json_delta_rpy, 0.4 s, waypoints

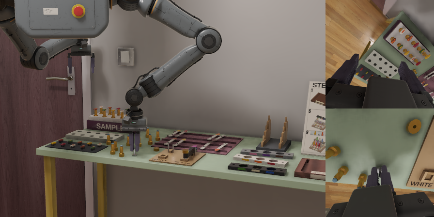R 54 -258 28, 0 0 -100, -21 -98 0, 10. L 533 -44 283, 0 0 -100, 0 -100 0, 94. Base. Camera -1977 -113 582, 97 -12 -19, -13 -99 0

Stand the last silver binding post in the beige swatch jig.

{"right": {"position": {"x": 0.0, "y": 0.0, "z": 2.0}, "rotation": {"roll": -0.5, "pitch": -0.3, "yaw": 0.4}, "grip": 0.00}, "left": {"position": {"x": 0.1, "y": 0.0, "z": 0.0}}, "base": {"forward": -0.4, "left": 0.0, "turn_left": -0.1}}
